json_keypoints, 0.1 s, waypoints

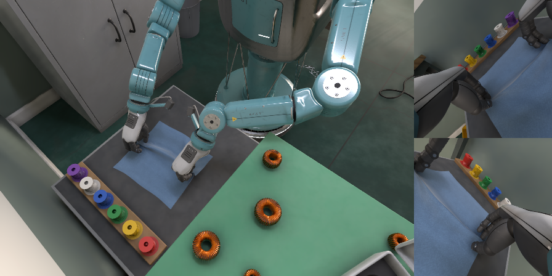R 704 -47 618, 1 0 -100, 98 18 1, 20, tips 15 22 124, 21 61 125, 4 53 126. L 685 146 639, 2 0 -100, -100 2 -2, 0, tips 15 -33 123, 20 -46 124, 5 -44 124. Base. Camera 866 399 1358, -38 -34 -86, -65 76 -2
{"right": {"points": [703.0, -46.7, 737.8, 684.7, -50.1, 617.6, 724.1, -43.1, 618.1], "thumb": [15.3, 22.3, 124.4], "index": [21.2, 61.4, 125.5], "middle": [4.2, 53.1, 126.3]}, "left": {"points": [683.3, 146.1, 758.6, 675.3, 145.9, 638.4, 695.2, 145.6, 638.7], "thumb": [15.0, -32.8, 123.5], "index": [19.9, -45.5, 123.8], "middle": [5.0, -43.8, 124.1]}, "base": [0.0, 0.0, 0.000]}

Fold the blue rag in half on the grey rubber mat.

{"right": {"points": [701.2, -48.1, 734.2, 692.6, -49.1, 614.1, 712.3, -45.7, 614.3], "thumb": [16.3, 41.1, 120.4], "index": [20.2, 50.7, 122.6], "middle": [4.2, 47.1, 123.1]}, "left": {"points": [683.7, 145.9, 758.3, 675.8, 145.7, 638.1, 695.8, 145.5, 638.5], "thumb": [16.1, -46.0, 119.3], "index": [19.8, -37.9, 121.0], "middle": [4.2, -42.0, 122.3]}, "base": [-0.3, -0.3, 0.000]}
